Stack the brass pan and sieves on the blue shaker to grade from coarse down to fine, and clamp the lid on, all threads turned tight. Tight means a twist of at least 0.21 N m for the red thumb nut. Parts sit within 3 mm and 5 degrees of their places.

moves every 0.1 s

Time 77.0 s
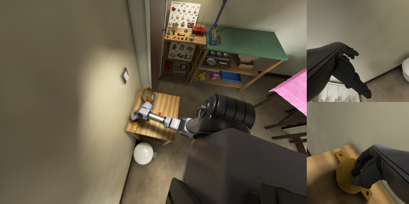C564 R464728316500600500402500478030t515524624i522569625m505569625r489540566l473538559e551654283 L471696166500600500599500485096t515512623i526395624m505394625r484394622l460398603e570623145 E433563

Rt500504500i500495500m500495500
Rt500504500i500495500m500495500
Rt500504500i500495500m500495500
Rt500504500i500499500m500495500
Rt500501500i500499500m500499500
Rt501515495i499492497m500494497r500500499l500500499
Rt503528489i499484495m500487494r500500497l500500497
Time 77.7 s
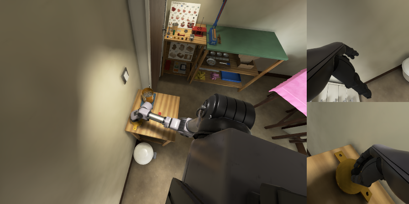C564 R464728316500600500402500478020t515529624i522564626m505563625r489540566l473538559e551654283 L471696166500600500599500485096t515512623i526395624m505394625r484394622l460398603e570623145 E433563

Rm500487494
Rt503527490i499484495m500487494r500500497
Rm500486494r500500497l500500498
Rt504528489i499484494l500500498
R500498500t504529488i499483494r500500497l500500498
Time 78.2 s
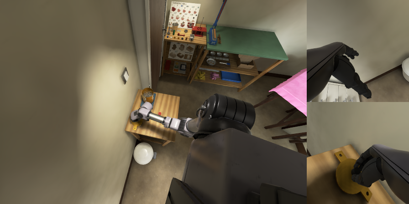C564 R464728316500600500402500478017t515531624i522563625m505562625r489540561l473538555e551654283 L471696166500600500599500485096t515512623i526395624m505394625r484394622l460398603e570623145 E433563

R500495500t504530487m500486493r500501497l500501498
R500489501t504531487m500485493l500501498
R500483502r500501498l500501498
R500476506t505533485i498481493m500484492r500501498l500501498
R501473509t505536483i498479492m500482491
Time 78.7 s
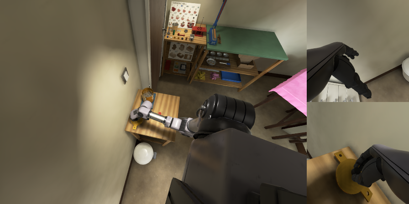C564 R464721317500600500402500478017t515531624i522563625m505562625r488541557l473539552e553654283 L471696166500600500599500485096t515512623i526395624m505394625r484394622l460398603e570623145 E433563

R501475510t505537482r500501499l500501499
R501482508i498479491r500501499l500501499
R500490504t506536482
hold
R500499500
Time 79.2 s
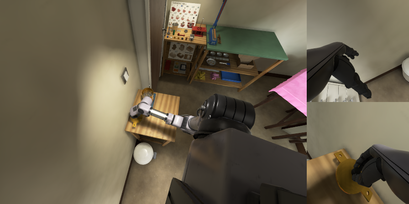C564 R464713320500600500402500478016t514531624i522563625m505563625r488543556l472540551e555654286 L471696166500600500599500485096t515512623i526395624m505394625r484394622l460398603e570623144 E433563

hold
R500498501
R501491504
R502483508
R504472514500501500500
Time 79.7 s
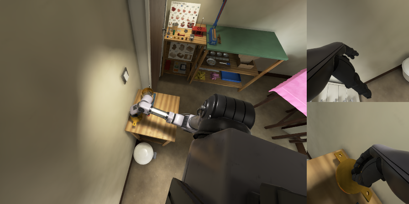C564 R465709323500600500402500478016t514531624i522563625m505563625r488543556l472540551e557653288 L471696166500600500599500485096t515512623i526395624m505394625r484394622l460398603e570623145 E433563

R506462518
R508454522500501500500
R508451524500501500500
R508449525
R509451526499501501500
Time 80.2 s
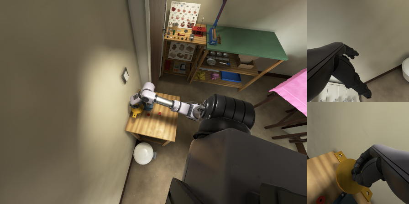C564 R469685334499600500402499480016t514531624i522563625m505563625r488543556l472540551e565648305 L471696166500600500599500485096t515512623i526395624m505394625r484394622l460398603e570623144 E433563

R512456529
R516465532
R521478538
R526488544
R528497547499500501500
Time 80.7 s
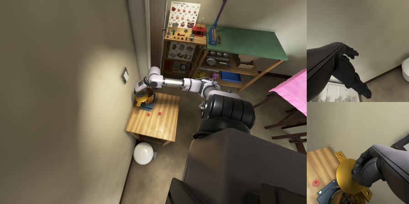C564 R479672353499600500402499480016t514531624i522563625m505563625r488543556l472540551e579624333 L471696166500600500599500485096t515512623i526395624m505394625r484394622l460398603e570623144 E433563

R527502545499499501500
R524506538
R519508531
R512511520
R506512509
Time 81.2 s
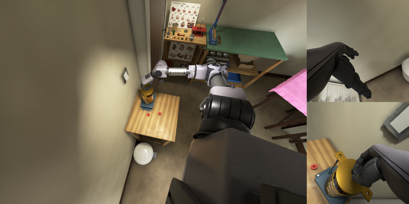C564 R489676369498600499402498480016t514531624i522563625m505563625r488543556l472540551e584606344 L471696166500600500599500485096t515512623i526395624m505394625r484394622l460398603e570623144 E433563

R502508502
R501503501
R500500501501500500500
Rt507536483m500481490
hold
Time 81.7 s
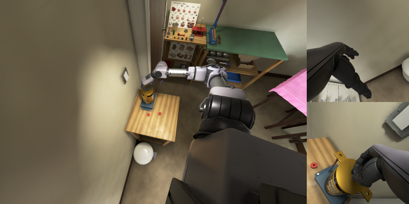C564 R489678369498600499402498479016t515531624i522563625m505562625r488543556l472540551e584608343 L471696166500600500599500485096t515512623i526395624m505394625r484394622l460398603e570623145 E433563

hold
R500502500
R500505500500499500500
R500508500
R499508501
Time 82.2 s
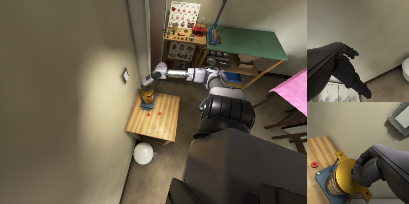C564 R489681369498600499402498479016t516531624i522563625m505562625r488543556l472540551e583611341 L471696166500600500599500485096t515512623i526395624m505394625r484394622l460398603e570623145 E433563

R500510501
R501513500500500500500
R502517500t504537482i498479492m500483491
R502520499
R502518499
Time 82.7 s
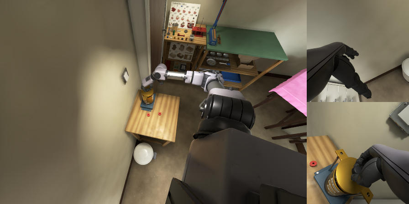C564 R489683370497600499402497478016t517530624i522563625m505559622r488543556l472540551e582615339 L471696167500600500599500485096t515512623i526395624m505394625r484394622l460398603e570623144 E433563

hold
hold
R503509498
R503503498
R502496498
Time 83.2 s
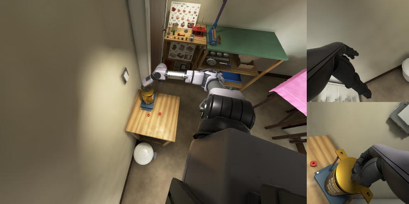C564 R489683370498600499402498479016t517530624i522564626m505560623r488543556l472540551e582614340 L471696166500600500599500485096t515512623i526395624m505394625r484394622l460398603e570623144 E433563

R501490498
R500487499
R500489500
R500494500
R500497500
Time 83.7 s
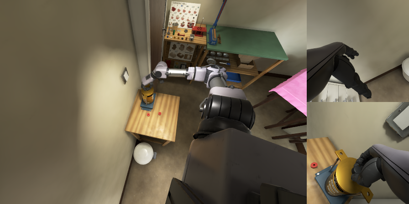C564 R489679369498600499402498479016t516531624i522564626m505560623r488543556l472540551e584608343 L471695166500600500599500485096t515512623i526395624m505394625r484394622l460398603e570623144 E433563

hold
hold
R501502500504500500500
R502505500507500499500
R502507499506500499500
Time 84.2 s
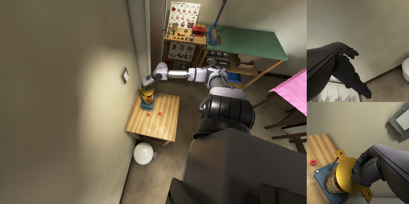C564 R490680369499600505402500479016t516531624i522564626m505560623r488543556l472540551e585609342 L471696166500600500599500485096t515512623i526395624m505394625r484394622l460398603e570623145 E433563

R500508499
R500510500
R500512500
R500512501
R500510500
